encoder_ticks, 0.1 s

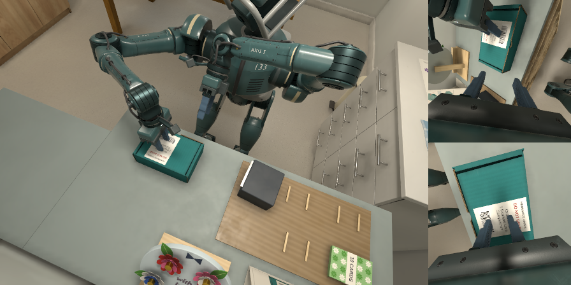R joints 101 43 -84 101 104 -93 -30, 458 -148 83, 3 16 -99, 100 0 3, 34. L joints 139 5 -94 116 99 -82 19, 340 -53 164, 60 -1 -80, -80 1 -60, 60. Torso joints 261. Base. Camera 741 75 741, -47 -9 -88, -37 93 10
3194,2533,1098,3193,3229,991,1707,34,3624,2106,976,3362,3171,1119,2265,60,261,0,0,2048

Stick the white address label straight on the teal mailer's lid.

3185,2535,1093,3197,3223,998,1705,34,3609,2214,983,3408,3220,1105,2201,60,261,0,0,2048
